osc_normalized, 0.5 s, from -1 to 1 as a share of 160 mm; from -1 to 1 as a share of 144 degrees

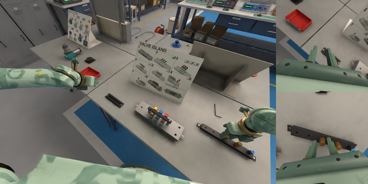R 351 -412 48, 0 0 -100, 1 -100 0, 33. L 502 320 176, 64 1 -77, 0 -100 0, 30. Base. Camera 136 11 600, 61 9 -78, 15 -99 0

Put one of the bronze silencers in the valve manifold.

[-0.003, -0.001, 0.018, 0.000, 0.000, 0.000, 0.99, 0.000, 0.000, 0.000, 0.000, 0.000, 0.000, 0.45, 0.000, 0.000, 0.000]
